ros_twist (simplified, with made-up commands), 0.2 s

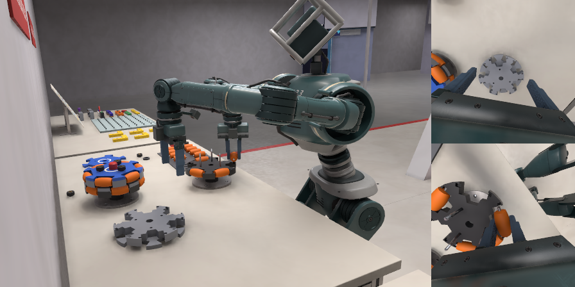R 302 -88 97, -1 0 -100, -97 25 1, 28. L 543 188 174, 1 -1 -100, -27 96 -1, 110. Base. Camera 587 1139 480, -17 -95 -26, -98 19 -4

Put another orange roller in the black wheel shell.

right_twist: {linear: {x: 0.001, y: 0.007, z: -0.034}, angular: {x: 0.00, y: 0.00, z: 0.00}}
right_gripper: {position: 0.001}
left_twist: {linear: {x: 0.000, y: 0.000, z: 0.000}, angular: {x: 0.00, y: 0.00, z: 0.00}}
left_gripper: {position: 0.110}
cmd_vel: {linear: {x: 0.000, y: 0.000}, angular: {z: 0.00}}
